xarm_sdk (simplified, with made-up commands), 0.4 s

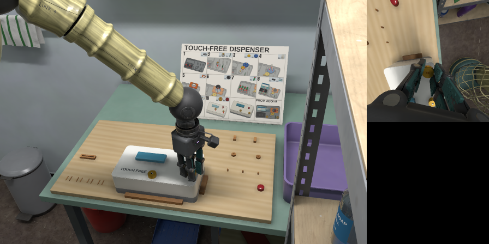R 488 -656 143, 1 0 -100, -82 58 0, 22. Base. Camera -252 -736 866, 80 10 -59, 6 -99 -8
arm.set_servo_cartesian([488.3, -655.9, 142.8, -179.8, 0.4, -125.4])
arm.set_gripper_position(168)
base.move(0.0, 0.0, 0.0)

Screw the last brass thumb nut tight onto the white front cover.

arm.set_servo_cartesian([492.9, -648.2, 126.4, -179.5, -0.4, -125.4])
arm.set_gripper_position(94)
